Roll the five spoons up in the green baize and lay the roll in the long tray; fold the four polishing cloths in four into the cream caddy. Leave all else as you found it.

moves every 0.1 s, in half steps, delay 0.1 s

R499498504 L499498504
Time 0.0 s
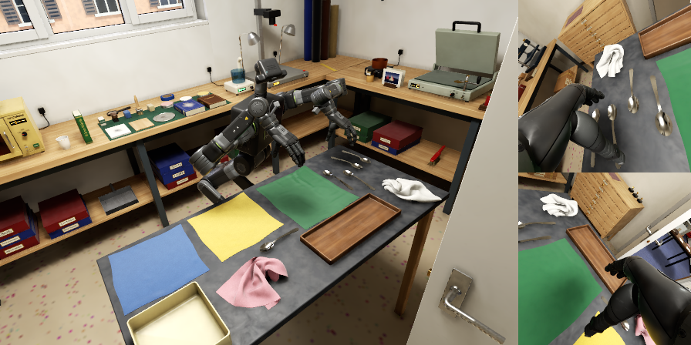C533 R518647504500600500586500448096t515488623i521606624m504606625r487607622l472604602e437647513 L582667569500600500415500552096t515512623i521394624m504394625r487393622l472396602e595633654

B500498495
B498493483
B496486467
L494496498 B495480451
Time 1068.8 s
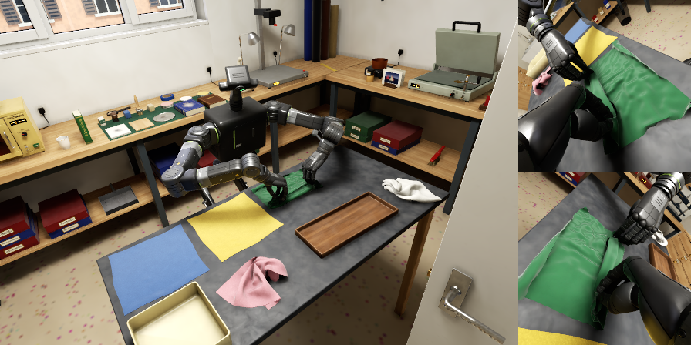C533 R504696511500600500590500544008t514538623i521560626m504561625r487561622l471563610e408662500 L544694534500600500588500547006t516463623i522441626m504442625r487439622l471438610e582669614

Rt501487501i500509499m500507500r500507500l501506499 Lt499512501i499490499l501494499
Rt500496501i500502500m500502501l501503499 Lt500504500i499497500m500495500l501496499
Rm500499500 Lr500499500
hold
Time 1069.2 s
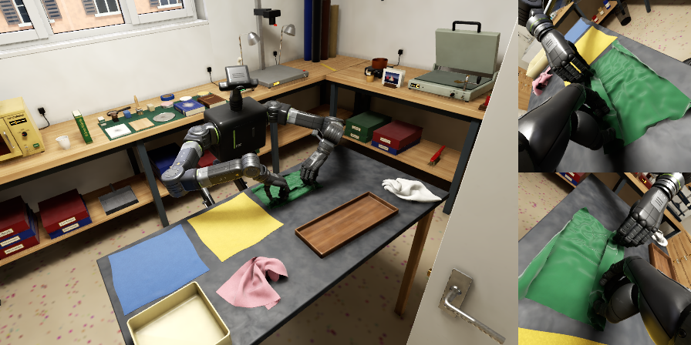C533 R504696511500600500590500544028t515526624i521568626m504568626r487568622l472569609e408662500 L544694534500600500588500547027t515474624i521432625m504432625r487433622l473431609e582669614

Rl500501500 Ll500499500
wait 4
R499496502
R497494501 L500494504
R496488500500498500500 L502490505
R492484499 L505484508500498500500
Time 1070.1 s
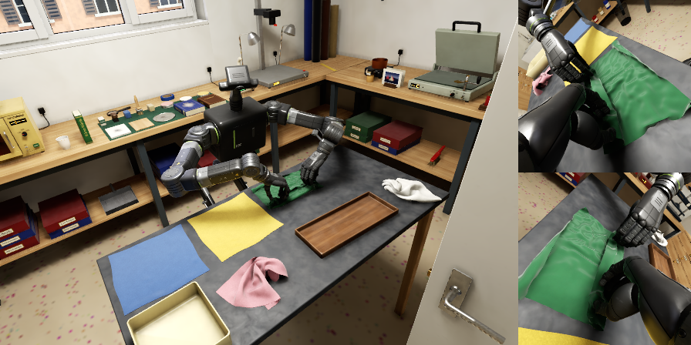C533 R504695510500600500590500544027t515526625i521568626m504568625r487568622l472570609e408662500 L544693534500600500588500547027t515474624i521432625m504432625r487432622l473430609e582668614

R490478498500496500500 L507480511500496500500
R488474498500496500500 L506478513500496500500
R482472502500496500500 L505478521500496500500e509486516
R474474505500496500500 L504478529500496500500
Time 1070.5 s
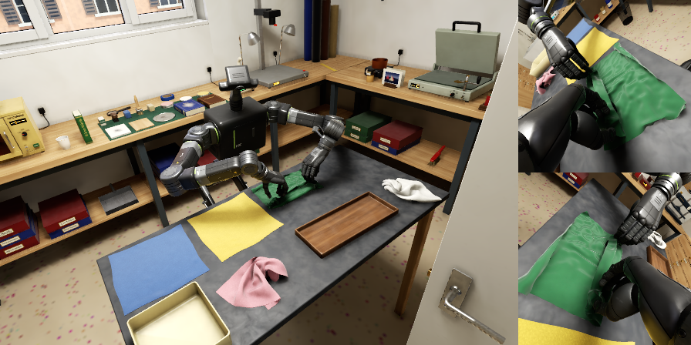C533 R502691510500600500589500546027t515526625i521568626m504568625r487568622l472570609e407661500 L545690536500600500587500549027t515474624i521432625m504432625r487432622l473430609e583667615

R463476512500496500500 L502478541500494500500
R457476518500496500500 L495480552500494500500
R451478522499496502500e459488508 L495484558500494500500
R451480522499496502500e456486509 L495484560500494500500
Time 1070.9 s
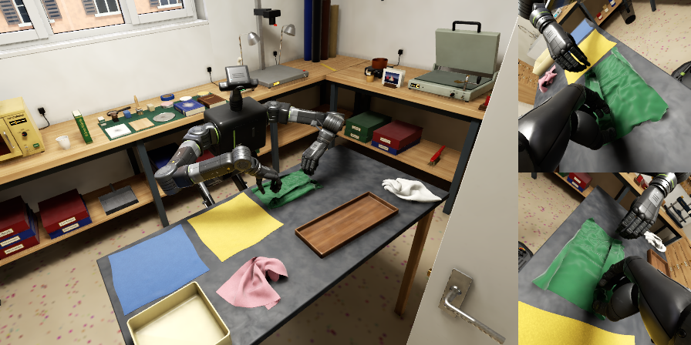C533 R494686513500600500587500549027t515526625i521568626m504568625r487568622l472570609e400659502 L545686546500600500585500553027t515474624i521433625m504432625r487432622l473430609e587665625

R454480521500496500500 L495484558
R456482520500496500500 L495486552502496501500
R467484515500496500500 L495488541
R477490510 L498492529500498500500
